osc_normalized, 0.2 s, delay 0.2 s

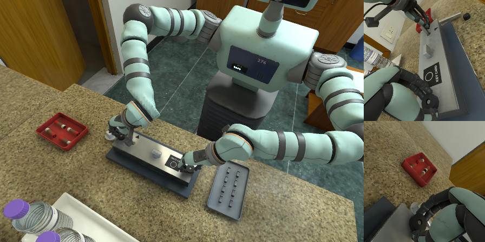R 624 -259 79, 0 0 -100, 7 -100 0, 20, tips 8 24 104, 20 56 105, 5 56 105. L 596 2 80, 0 1 -100, -55 83 0, 22, tips 11 -23 104, 20 -57 106, 5 -58 105. Base. Camera 852 72 646, -56 -27 -79, -52 85 8

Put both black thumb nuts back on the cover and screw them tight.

[0.005, 0.000, -0.002, -0.003, 0.001, -0.004, 0.88, 0.010, 0.001, -0.006, 0.000, 0.000, 0.000, 0.000, 0.000, 0.000, 0.007, 0.002, -0.001, 0.006, 0.001, -0.636, 0.88, 0.000, 0.000, 0.000, 0.000, 0.000, 0.000, 0.000, 0.000, 0.000, 0.000, 0.000, 0.000]
